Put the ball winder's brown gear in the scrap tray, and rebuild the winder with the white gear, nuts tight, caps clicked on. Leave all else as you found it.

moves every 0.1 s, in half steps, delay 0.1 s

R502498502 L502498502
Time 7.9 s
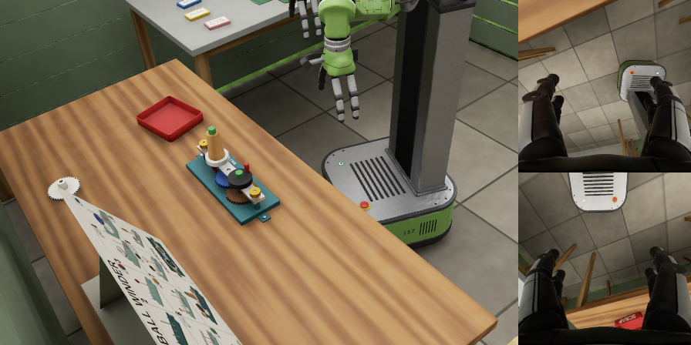C542 R514695628500600500524500403126t518426647i518574647m482574647r482426647e551658691 L529703538500600500476500597126t518574647i518426647m482426647r482574647e574662597

R502492502 L502492502
R500480502e500482500 L500478502e500480500
R500464502e500466500 L500462502e500466500
R502450502e500454500 L500450502e500454500
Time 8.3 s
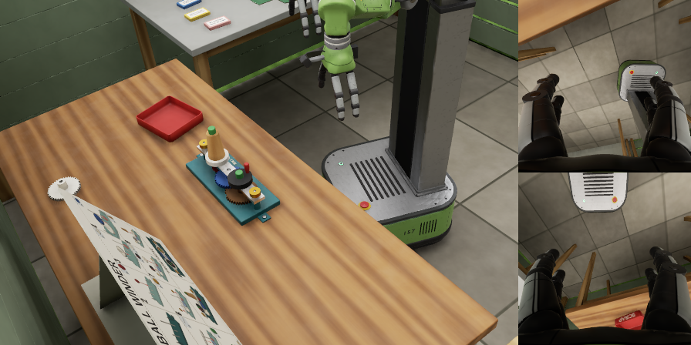C542 R514691628500600500524500403126t518426647i518574647m482574647r482426647e551655690 L529699538500600500476500597126t518574647i518426647m482426647r482574647e574658597

R502450502e500452500 L502450502e500452500
R502458502e500456502 L502458502e500456502
R502474504e500472502 L502474502e502470502
Re500488502 Le500486502
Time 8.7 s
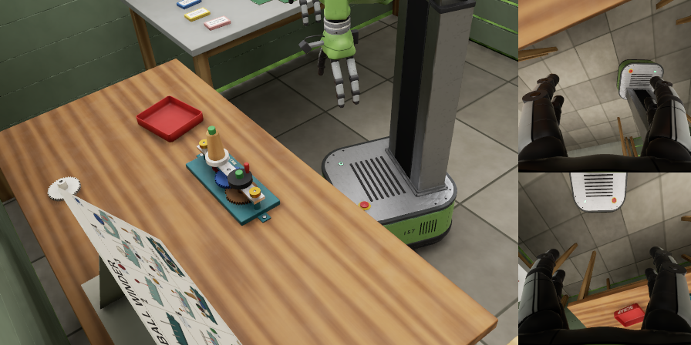C542 R514683628500600500524500403126t518426647i518574647m482574647r482426647e551647690 L529691538500600500476500597126t518574647i518426647m482426647r482574647e574651597

hold
hold
hold
hold
Re500498500 Le500508498
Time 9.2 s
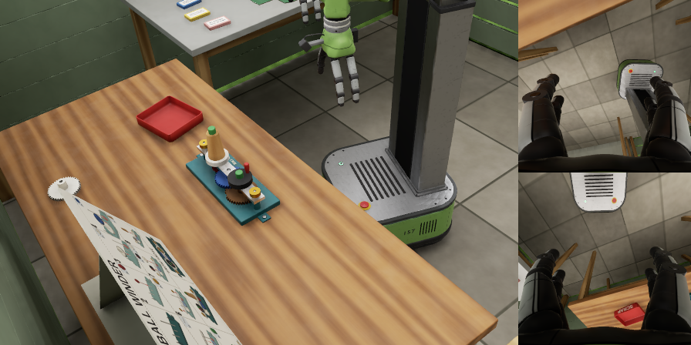C542 R514683628500600500524500403126t518426647i518574647m482574647r482426647e551646691 L529691538500600500476500597126t518574647i518426647m482426647r482574647e574649597

hold
hold
hold
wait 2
B501501501
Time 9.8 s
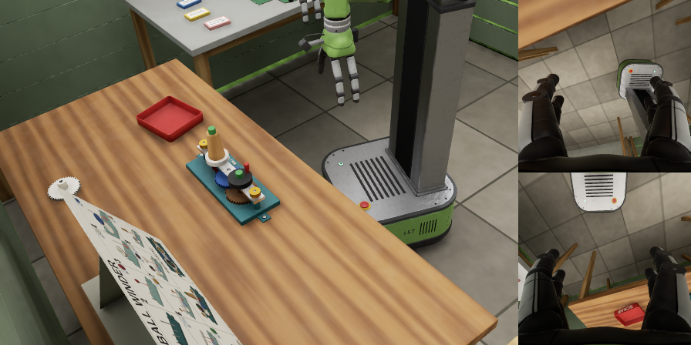C542 R514683628500600500524500403126t518426647i518574647m482574647r482426647e551646691 L529690538500600500476500597126t518574647i518426647m482426647r482574647e574650596

B505506504
B512513509
L500500498 B519522515
B525530521
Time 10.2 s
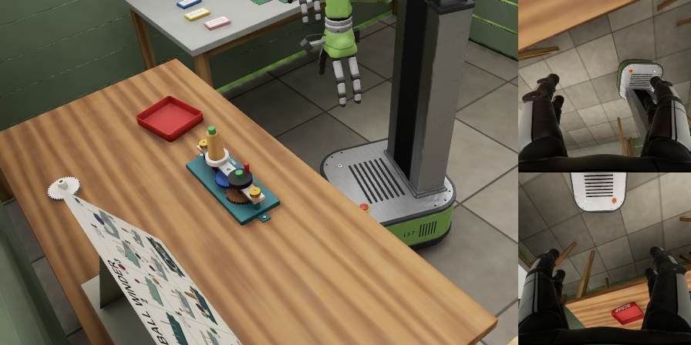C542 R512683623500600500527500404126t518426647i518574647m482574647r482426647e547646684 L529689533500600499474501597126t518574647i518426647m482426647r482574647e573650591

B531537526
B536543530
B540549534
R500500498 B543553536
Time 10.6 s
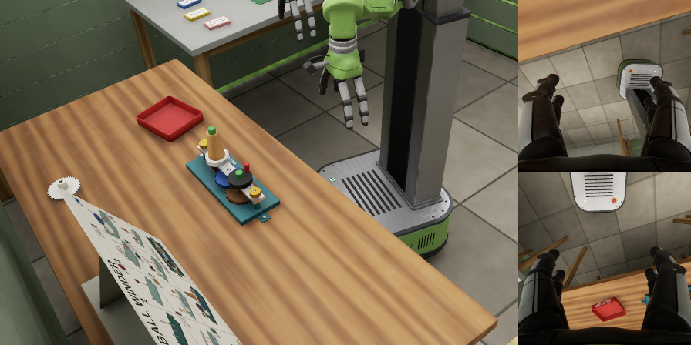C542 R506683599500600500533500406126t518426647i518574647m482574647r482426647e539646668 L530690511500600500467500594126t518574647i518426647m482426647r482574647e570650576

B545554538
B546555539
B545555539
B544554537
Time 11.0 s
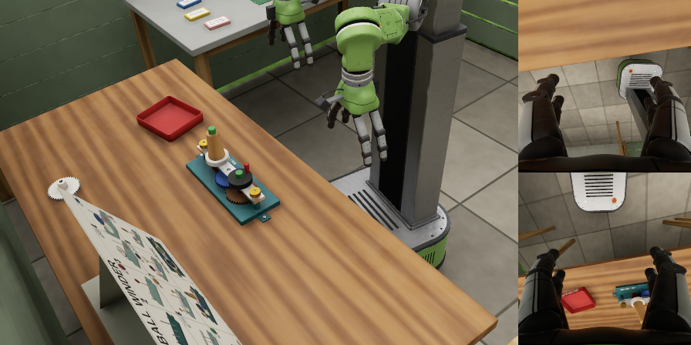C542 R500683560500600500544500410126t518426647i518574647m482574647r482426647e524646628 L534690475500600500456500590126t518574647i518426647m482426647r482574647e567650542

B542551535
B538546532
B534540528
B529534524
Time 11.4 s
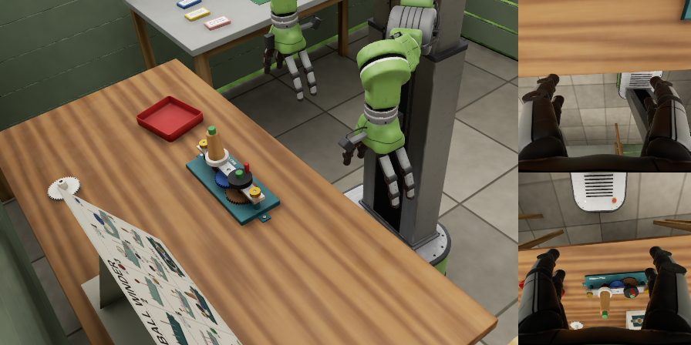C542 R500683531500600501552501414126t518426647i518574647m482574647r482426647e518646606 L541691450500600500449500586126t518574647i518426647m482426647r482574647e567650523

B523527519
B515518513
B508510507
hold
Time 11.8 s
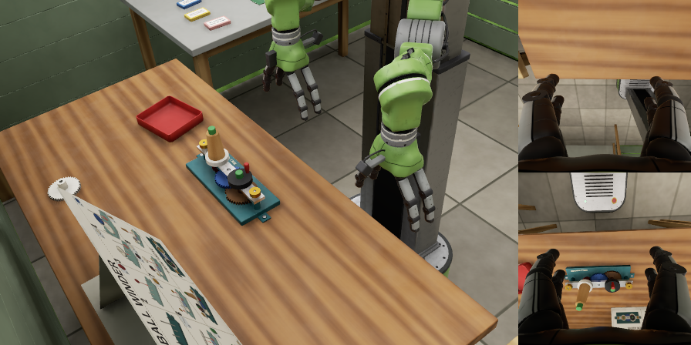C542 R500683515500600501556501417126t518426647i518574647m482574647r482426647e514646588 L545691436500600500444500583126t518574647i518426647m482426647r482574647e568650507

hold
hold
hold
hold
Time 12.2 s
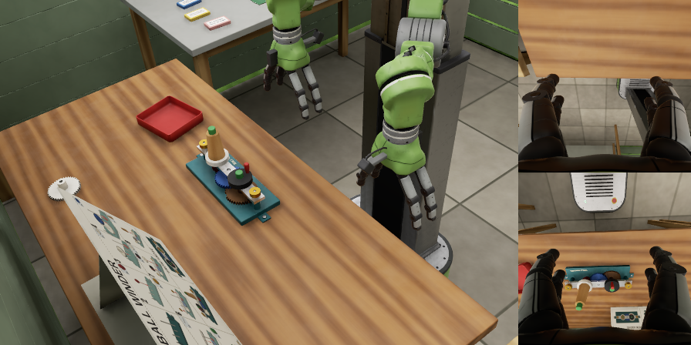C542 R501683517500600500556500417126t518426647i518574647m482574647r482426647e514646588 L545690437500600500444500583126t518574647i518426647m482426647r482574647e568650507

hold
hold
hold
hold
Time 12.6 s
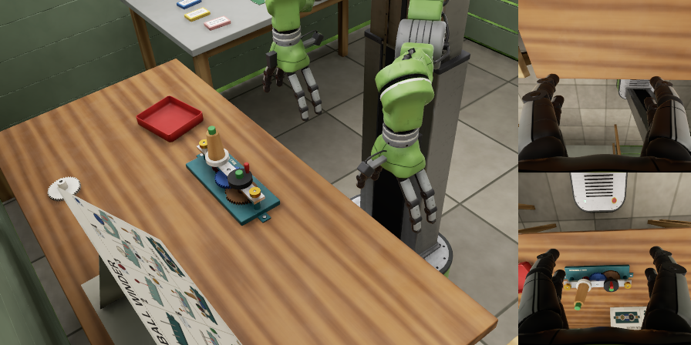C542 R500683515500600500556500417126t518426647i518574647m482574647r482426647e514646587 L545691436500600500444500583126t518574647i518426647m482426647r482574647e568650507

hold
hold
hold
hold
